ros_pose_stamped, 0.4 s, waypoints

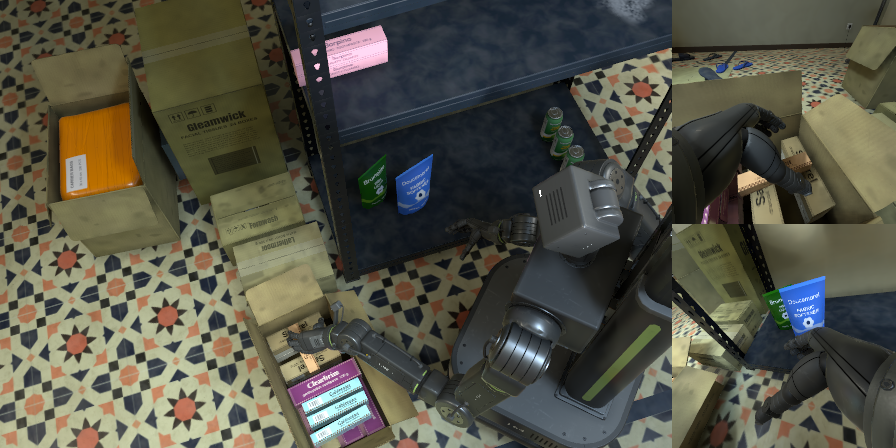R 330 -134 290, 47 65 -59, 69 -69 -21, 81, tips 13 -10 103, 18 89 104, 3 90 105, -11 90 102, -24 88 86. L 588 249 241, 52 -38 -77, -59 -81 0, 78, tips 13 7 104, 17 -82 105, 4 -86 105, -10 -85 102, -24 -85 87. Camera 90 670 1998, 29 -37 -88, -87 -48 -9
right_pose: {position: {x: 0.3297, y: -0.1343, z: 0.2900}, orientation: {x: -0.841, y: -0.299, z: -0.371, w: 0.258}}
right_gripper: {position: 0.0806}
right_thumb: {thumb_x: 0.0125, thumb_y: -0.0104, thumb_z: 0.1033}
right_index: {index_x: 0.0178, index_y: 0.0890, index_z: 0.1043}
right_middle: {middle_x: 0.0033, middle_y: 0.0896, middle_z: 0.1053}
right_ring: {ring_x: -0.0106, ring_y: 0.0899, ring_z: 0.1022}
right_little: {little_x: -0.0237, little_y: 0.0879, little_z: 0.0858}
left_pose: {position: {x: 0.5885, y: 0.2486, z: 0.2413}, orientation: {x: 0.893, y: -0.292, z: 0.325, w: 0.106}}
left_gripper: {position: 0.0778}
left_thumb: {thumb_x: 0.0131, thumb_y: 0.0067, thumb_z: 0.1041}
left_index: {index_x: 0.0175, index_y: -0.0817, index_z: 0.1055}
left_middle: {middle_x: 0.0036, middle_y: -0.0857, middle_z: 0.1053}
left_ring: {ring_x: -0.0102, ring_y: -0.0855, ring_z: 0.1024}
left_little: {little_x: -0.0236, little_y: -0.0852, little_z: 0.0872}

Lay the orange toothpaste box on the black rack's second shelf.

right_pose: {position: {x: 0.3298, y: -0.1341, z: 0.2901}, orientation: {x: -0.841, y: -0.299, z: -0.371, w: 0.257}}
left_pose: {position: {x: 0.6080, y: 0.2649, z: 0.1649}, orientation: {x: 0.895, y: -0.284, z: 0.328, w: 0.100}}
left_gripper: {position: 0.0487}
left_thumb: {thumb_x: 0.0128, thumb_y: -0.0089, thumb_z: 0.1045}
left_index: {index_x: 0.0175, index_y: -0.0691, index_z: 0.1054}
left_middle: {middle_x: 0.0036, middle_y: -0.0717, middle_z: 0.1053}
left_ring: {ring_x: -0.0102, ring_y: -0.0710, ring_z: 0.1024}
left_little: {little_x: -0.0235, little_y: -0.0720, little_z: 0.0917}
